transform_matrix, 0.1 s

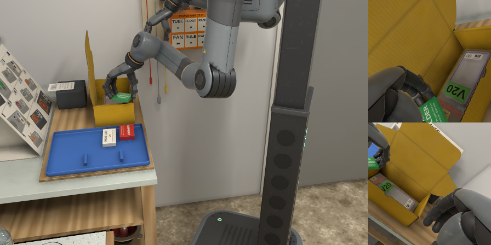R 446 -173 1042, 0 1 -100, 85 52 0, 36, tips 16 21 124, 26 73 125, 6 73 124, -15 73 121. L 462 104 930, 0 0 -100, -100 -5 0, 55, tips 17 -9 124, 27 -80 125, 6 -80 125, -16 -80 121. Base. Camera -192 1213 1490, 31 -82 -47, -94 -35 -1
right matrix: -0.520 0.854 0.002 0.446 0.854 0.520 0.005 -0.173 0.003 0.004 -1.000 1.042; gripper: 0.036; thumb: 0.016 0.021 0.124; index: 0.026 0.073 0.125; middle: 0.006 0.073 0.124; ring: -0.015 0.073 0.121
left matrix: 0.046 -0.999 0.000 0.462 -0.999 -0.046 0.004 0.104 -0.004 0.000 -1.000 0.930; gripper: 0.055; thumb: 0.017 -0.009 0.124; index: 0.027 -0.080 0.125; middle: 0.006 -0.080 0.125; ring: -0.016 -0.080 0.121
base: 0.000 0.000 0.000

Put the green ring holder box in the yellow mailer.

right matrix: -0.520 0.854 0.002 0.446 0.854 0.520 0.006 -0.173 0.004 0.005 -1.000 1.042; thumb: 0.017 0.021 0.124; index: 0.025 0.073 0.125; middle: 0.006 0.073 0.125; ring: -0.015 0.074 0.121
left matrix: 0.211 -0.978 -0.001 0.489 -0.978 -0.211 0.004 0.068 -0.004 0.000 -1.000 0.932; gripper: 0.040; thumb: 0.018 -0.022 0.123; index: 0.026 -0.073 0.124; middle: 0.006 -0.076 0.124; ring: -0.016 -0.078 0.120
